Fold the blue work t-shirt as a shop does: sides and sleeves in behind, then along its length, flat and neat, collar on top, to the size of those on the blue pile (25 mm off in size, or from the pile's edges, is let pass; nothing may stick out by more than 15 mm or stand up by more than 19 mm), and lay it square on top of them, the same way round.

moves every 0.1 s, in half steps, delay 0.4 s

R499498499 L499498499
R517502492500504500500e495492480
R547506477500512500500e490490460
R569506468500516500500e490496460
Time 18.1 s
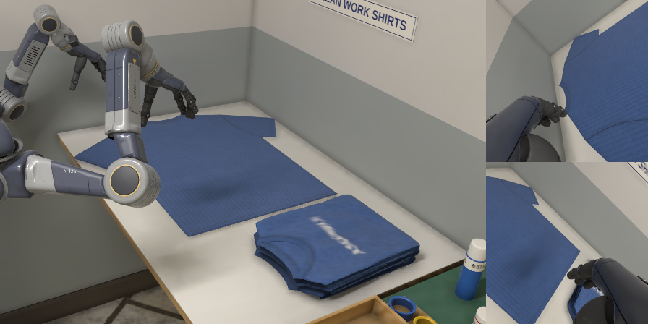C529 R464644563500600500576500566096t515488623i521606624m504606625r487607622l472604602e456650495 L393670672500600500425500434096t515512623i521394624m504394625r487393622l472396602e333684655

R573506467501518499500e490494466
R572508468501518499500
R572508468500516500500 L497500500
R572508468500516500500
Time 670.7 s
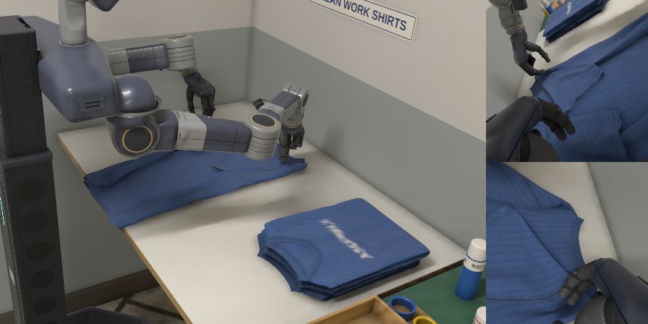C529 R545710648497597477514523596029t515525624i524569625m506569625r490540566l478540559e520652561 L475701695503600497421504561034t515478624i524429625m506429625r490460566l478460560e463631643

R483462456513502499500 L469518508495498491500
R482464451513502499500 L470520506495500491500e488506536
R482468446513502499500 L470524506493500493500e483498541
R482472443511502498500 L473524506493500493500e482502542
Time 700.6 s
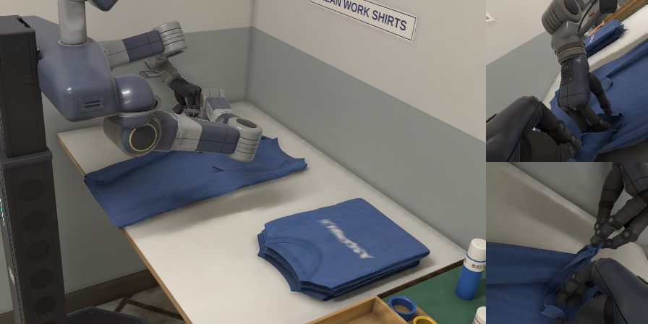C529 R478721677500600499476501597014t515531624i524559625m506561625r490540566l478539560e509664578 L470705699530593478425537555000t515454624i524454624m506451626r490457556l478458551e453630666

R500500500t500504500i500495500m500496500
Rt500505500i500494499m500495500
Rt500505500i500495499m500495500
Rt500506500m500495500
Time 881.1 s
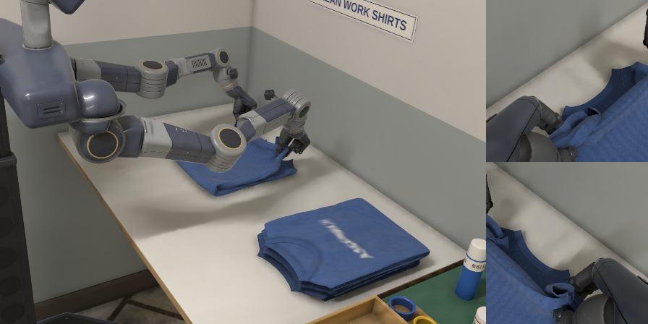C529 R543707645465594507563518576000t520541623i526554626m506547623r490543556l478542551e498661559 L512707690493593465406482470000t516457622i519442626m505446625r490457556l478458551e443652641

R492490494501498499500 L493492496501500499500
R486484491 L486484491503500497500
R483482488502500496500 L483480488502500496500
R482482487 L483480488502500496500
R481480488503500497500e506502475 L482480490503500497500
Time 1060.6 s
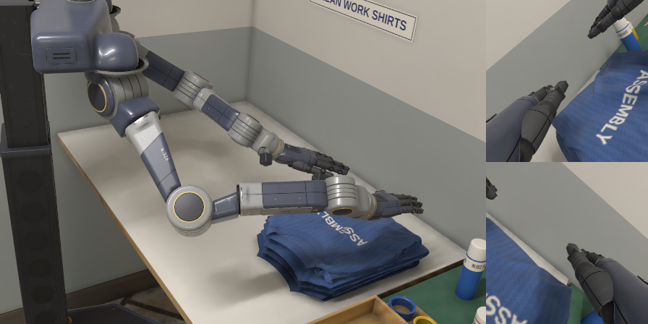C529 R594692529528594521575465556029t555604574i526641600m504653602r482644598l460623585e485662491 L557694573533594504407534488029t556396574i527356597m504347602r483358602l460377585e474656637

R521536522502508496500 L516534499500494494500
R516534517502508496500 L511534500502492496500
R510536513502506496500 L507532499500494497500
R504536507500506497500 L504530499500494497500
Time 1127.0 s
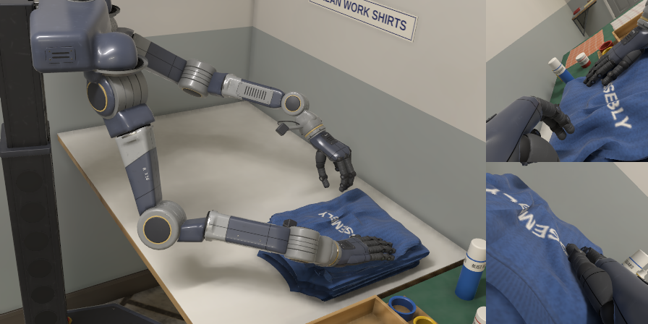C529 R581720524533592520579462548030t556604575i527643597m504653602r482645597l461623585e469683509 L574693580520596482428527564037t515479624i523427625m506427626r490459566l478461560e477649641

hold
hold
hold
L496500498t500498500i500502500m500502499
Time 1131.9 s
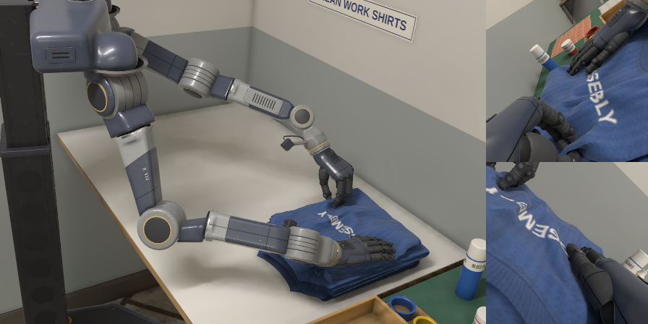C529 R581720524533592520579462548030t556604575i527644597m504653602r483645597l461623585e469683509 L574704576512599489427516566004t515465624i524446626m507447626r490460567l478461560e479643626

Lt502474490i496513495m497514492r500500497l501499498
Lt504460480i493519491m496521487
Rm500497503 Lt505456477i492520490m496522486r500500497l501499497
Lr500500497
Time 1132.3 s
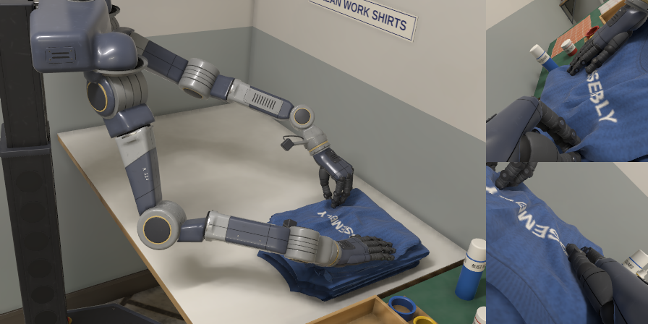C529 R581720524533592520579462548030t556604575i527643597m504653602r482645598l461623585e469683509 L574704576512599489427516566001t515466626i525449626m507449627r490460567l478461560e479643626

Ll500500498
Ri500495505m500497504 Lr500500497l500500498
Lr500500497l500500498
Ll500499498
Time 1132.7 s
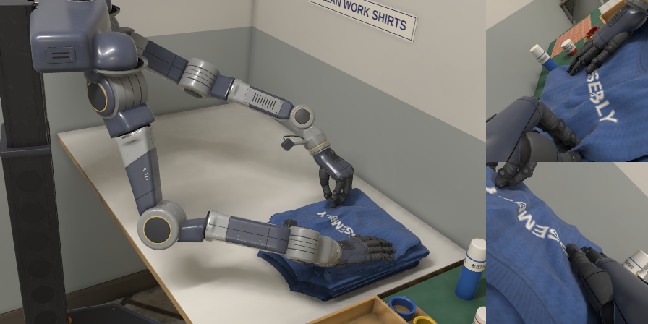C529 R582720524533592520579462548029t556604575i527643597m504653602r482645598l461623585e469683509 L574704576512599489427516566000t515465625i525451625m507450627r490460563l479460557e479643626

Lr500499497l500499498
Rr500498501 Ll500499498
Ri501495506 Lr499499498l500499498
Lr499499498l500499498
Rr500499501
Lr500499499
Lr500499499
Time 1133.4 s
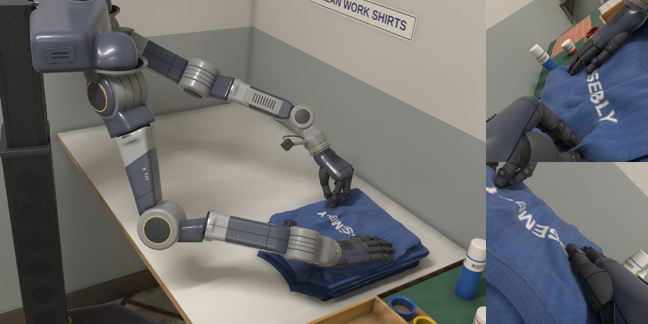C529 R581720524533592520579462548030t556604575i527643596m504653602r482645598l461623585e469683509 L574704576512599489427516566000t515465625i525451625m506450627r490459558l479459553e479643626

Rr500499502
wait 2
Ri500494506m500497504 L496496501
L494494503
Rr500498502 L494494505
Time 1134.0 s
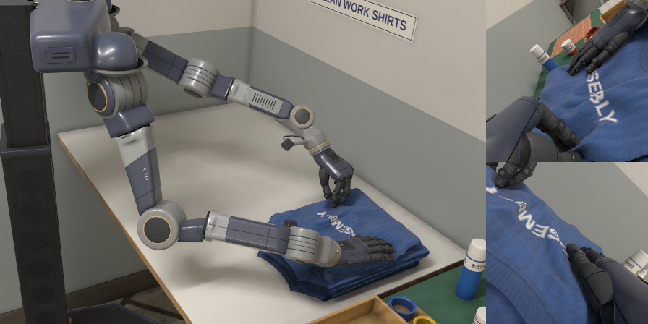C529 R581720524533592520579462548030t556604575i527644597m504653602r482645597l461623585e469683509 L574704576512599489427516566000t515465625i525451625m506450627r490457556l478458551e479643626

L494494505499500499500
L494496505
L494498505499500499500
L494496505497500497500
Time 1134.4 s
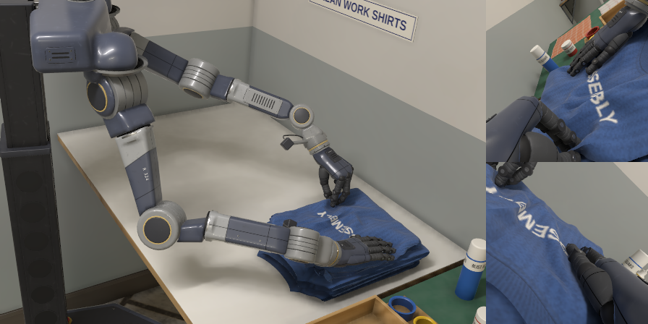C529 R581720524533592520579462548030t556604575i527643597m505654602r482645597l461623585e469683509 L574703576512599489426516566000t515465625i525451625m506450627r490457556l478458551e479644627

Ri500495505 L493498507
L493500507
L493498507499502499500e499502517
L493498507497502497500
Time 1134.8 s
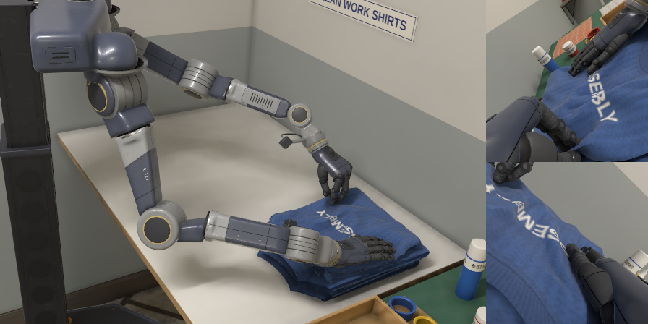C529 R582720524533592520579462548030t556604575i527643597m505653602r482645598l461623585e469683509 L573702577513598488427518566000t515465625i525451625m506450627r490457556l478458551e478646630

Ri500495506r500499501 L494498508
L494498508499500499500
Rm499497503 L493500510499500499500
L493500507
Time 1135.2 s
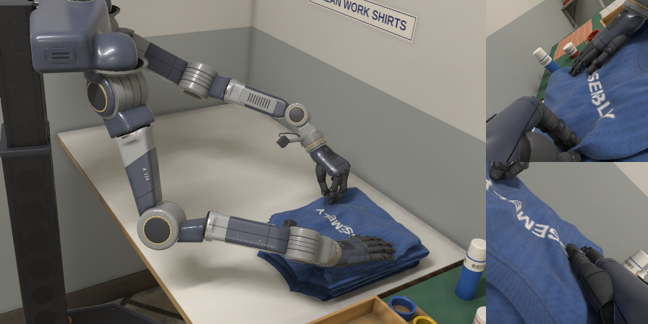C529 R582720524533592520579462548030t556604575i527643597m504653602r482645598l461623585e469683509 L572702578514598487427519566000t515465625i525451625m506450627r490457556l478458551e478648635

L493498507499502499500
Rr500499502 L494498508499502499500
L494500505
L496500504499500499500
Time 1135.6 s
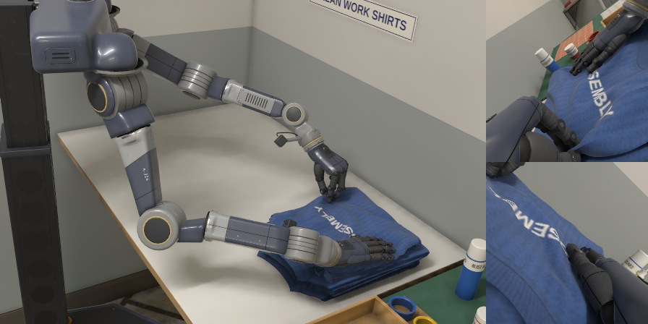C529 R581720524533592520579462548030t556604575i527644597m504653602r482645597l461623585e469683509 L572702579516598486428521566000t515465625i525451625m506450627r490457556l478458551e477649638

Rm500496503
Rr500499501 L499498501
Rr500499500
hold
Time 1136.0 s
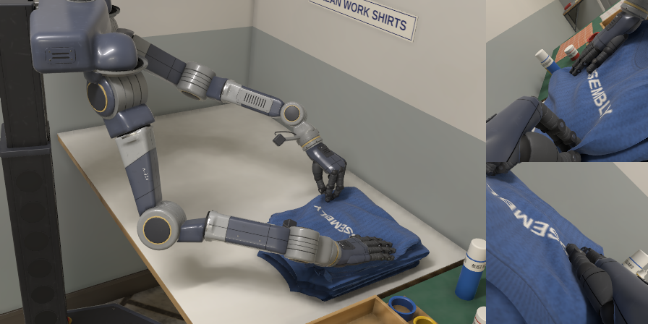C529 R581720524533592520579462548030t556604575i527644597m504653602r482645598l461623585e469683509 L571702580516598485429522566000t515465625i525451625m506450627r490457556l478458551e476651640

Rm500496504r500499501
hold
Rm500496505 Lt505460479i493518491m497519487r500500501
Rr500498502 Lt502477490i497505497m499506493r500502502l501501503
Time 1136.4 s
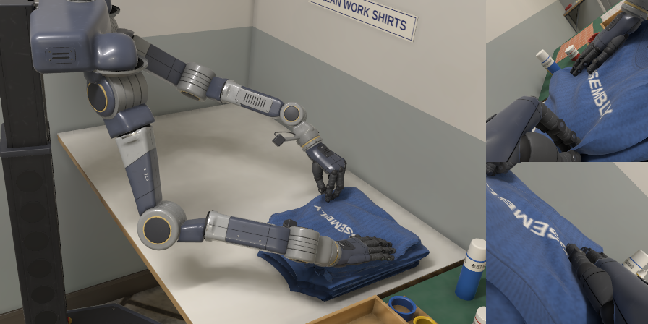C529 R581720524533592520579462548030t556604575i527644597m504653601r482645597l461623585e469683509 L571702580517597485429523566000t515465625i525451625m506450627r490457556l478458551e476651641

Lt500499498i500489500m500489498r500502505l501503505
Rm500497504 Lt500510500i501483500m499484499r500502509l501502507
Ri500494505m500497504 Lt500514500i500482500m499483499
Li499488499m500488500l500500503
Lt500505500i498497499m500496500l500500502
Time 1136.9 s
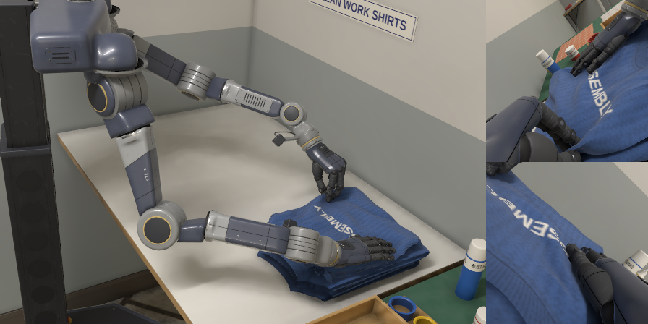C529 R581720524533592520579462548030t556604575i527644597m504653602r482645597l461623585e469683508 L571702580517597485429523566001t515464625i525448626m507448626r490459557l479459552e476651641

Li499501500r500500501
Ri500495506 L496498501t500499500
L494500503503500503500m500501500
L494500505504500504500
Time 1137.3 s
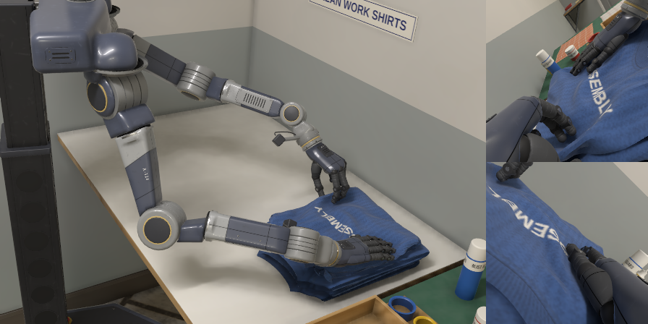C529 R582720524533592520579462548029t556604575i527643596m504653602r482645597l461623585e469683508 L571702581517597485429523566030t515476624i524430625m506430625r490460565l479461558e476651641

L494498505504500504500
L493500507504500504500
L493500507503500503500
L494498505503500503500
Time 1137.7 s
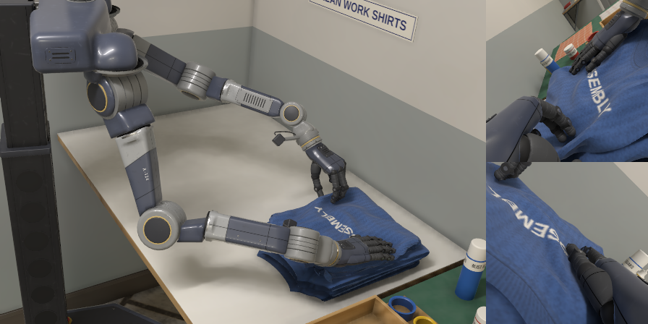C529 R581720524533592520579462548030t556604575i527643597m504653602r482645597l461623585e469683509 L570702581515598486428521566028t515475624i524432626m506431625r490460566l479461560e476651641

L493498504504500504500
Rr500499502 L493498504504500504500
L494498505504500504500
Rr500499502 L494498505504500504500
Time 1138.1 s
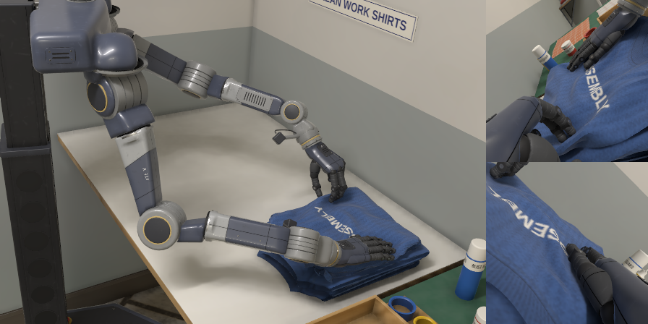C529 R581720524533592520579462548030t556604575i527643597m504653602r482645597l461623585e469683508 L569703582513599488428517567028t515475624i524432626m506431625r490460566l479461560e476650641

L494498503504500504500
Rr500499500 L496496501
Ri500495506r500500499 L499488501
Rm500497503 L499480501499498499500
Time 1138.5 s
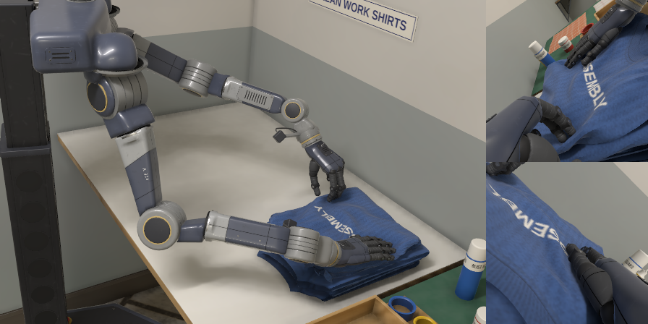C529 R581720524533592520579462548030t556604575i527643597m504653602r482645598l461623585e469683508 L568702583509599492427512567028t515475624i524432626m506431625r490460566l479461560e477649641

Rr500500499 L499476501
L499476501499498499500
Rr500501498 L497474500497500497500
Rr500502497 L497476500497498497500
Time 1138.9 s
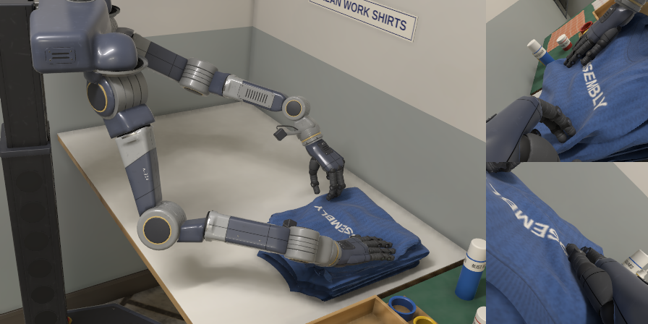C529 R581720524533592520579462548030t556604575i527643597m504653602r482644599l461623585e469683509 L568701583508599493427511567028t515475624i524432626m506431625r490460566l479461560e477647641

Rr500502496 L497478500497494497500
Rr500502495 L496478498499492499500
L494478500499490499500
Ri500495505r499503493 L493478498499488499500e501490516
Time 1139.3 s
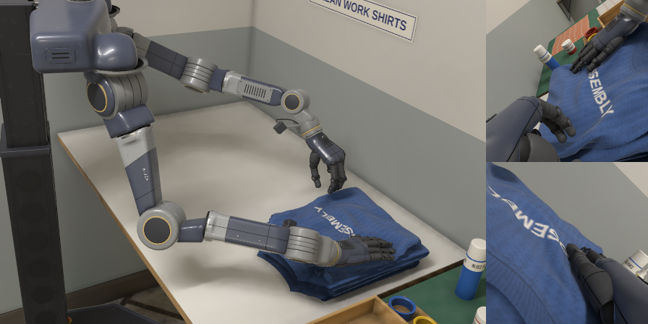C529 R581720524533592520579462548030t556604575i527643597m504653602r483644599l461623585e469683509 L568696583510599491426513566028t515475624i524432626m506431625r490460566l479461560e477647643

Rr499501497 L490480495499488499500
Rr500499502 L487480495499488499500
L485480492499486499500
Rr501498504 L482480490499486499500
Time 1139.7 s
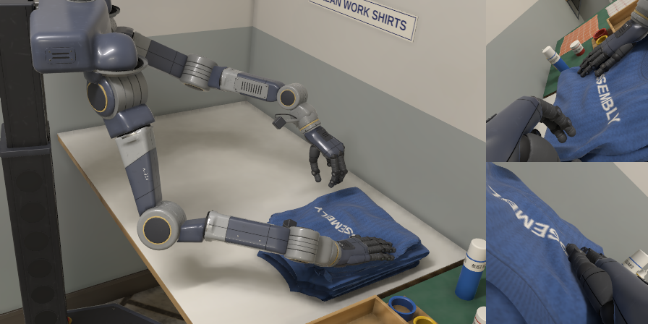C529 R581720524533592520579462548030t556604575i527644597m504653602r482646595l461623585e469683509 L568691583512599491422515561028t515475624i524432626m506431625r490460566l479461560e477646646

Rr500498504 L480480491500486497500
L478482491499486499500
Rm499497504 L476482487499486499500
Ri500494506 L474484486500486500500
